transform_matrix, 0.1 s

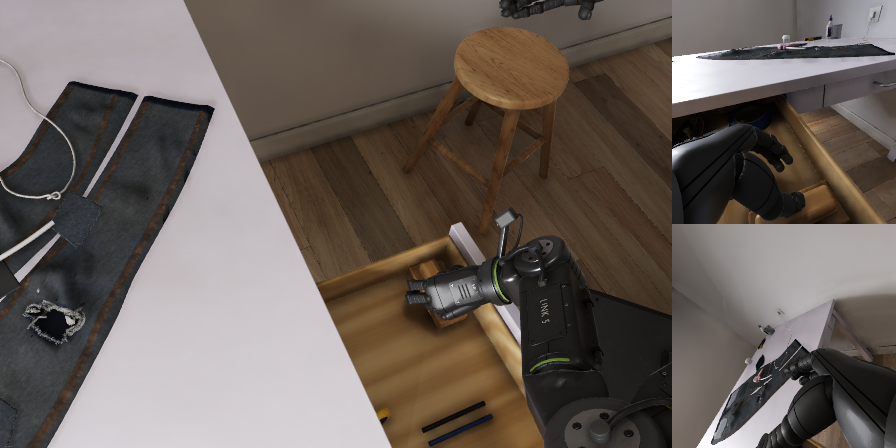R 442 -8 1067, 34 93 -12, 90 -36 -26, 81, tips 13 -10 103, 18 89 104, 3 90 105, -11 90 102, -24 88 86. L 469 172 692, 37 -42 -83, -70 -71 5, 32, tips 12 -17 104, 20 -61 106, 5 -62 105, -8 -34 55, -18 -32 49. Camera 452 646 1494, 19 -53 -82, -93 -37 3
right matrix: 0.288 0.895 0.340 0.442 0.015 -0.359 0.933 -0.008 0.957 -0.264 -0.117 1.067; gripper: 0.081; thumb: 0.013 -0.010 0.103; index: 0.018 0.089 0.104; middle: 0.003 0.090 0.105; ring: -0.011 0.090 0.102; little: -0.024 0.088 0.086
left matrix: 0.613 -0.700 0.366 0.469 -0.563 -0.712 -0.420 0.172 0.555 0.052 -0.830 0.692; gripper: 0.032; thumb: 0.012 -0.017 0.104; index: 0.020 -0.061 0.106; middle: 0.005 -0.062 0.105; ring: -0.008 -0.034 0.055; little: -0.018 -0.032 0.049

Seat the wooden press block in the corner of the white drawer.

right matrix: 0.287 0.895 0.340 0.443 0.015 -0.359 0.933 -0.007 0.958 -0.263 -0.116 1.066
left matrix: 0.612 -0.700 0.367 0.489 -0.562 -0.712 -0.421 0.189 0.556 0.052 -0.829 0.674; middle: 0.005 -0.061 0.105; ring: -0.008 -0.034 0.056; little: -0.017 -0.033 0.050
